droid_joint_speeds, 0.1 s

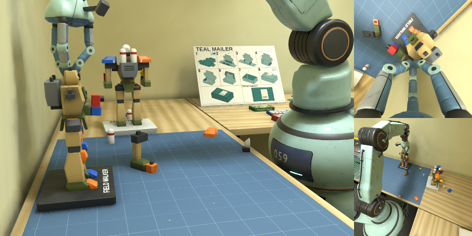R joints 12 29 69 9 68 -15, 585 -88 1031, 10 10 -99, 99 1 10, 0, tips 0 -8 147, 6 4 148, -8 4 148. Torso joints 236. Base. Camera 719 646 1099, -45 -86 -23, -89 46 0

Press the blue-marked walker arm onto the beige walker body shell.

[-0.01, 0.03, 0.04, 0.00, -0.07, 0.00, 1.00, 0.000, 0.000, 0.000, 0.000, 0.000, 0.000, 0.000, 0.000, 0.000, 0.000, 0.000, 0.000, 0.00]
